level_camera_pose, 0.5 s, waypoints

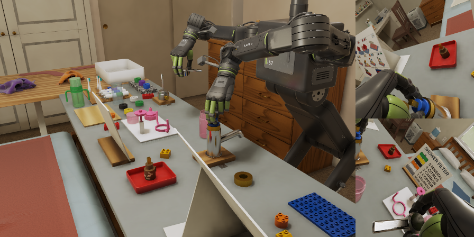R 14 323 1319, -1 100 0, -66 -1 -75, 30, tips 15 24 124, 23 69 125, 6 68 126, -10 43 56, -22 42 50. L 103 396 972, -4 100 -3, 45 4 89, 15, tips 15 -30 124, 24 -61 125, 7 -60 125, -10 -43 56, -22 -41 51. Base. Camera 546, -1 37 93, 100 4 0
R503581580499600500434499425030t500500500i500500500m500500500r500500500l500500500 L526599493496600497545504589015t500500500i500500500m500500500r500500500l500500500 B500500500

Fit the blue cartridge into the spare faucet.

R503581580499600500434499425016t501527491i498487496m500487495l501499501 L526599493497600498546503589002t500501500i500499500m500499500r501500500l501501501
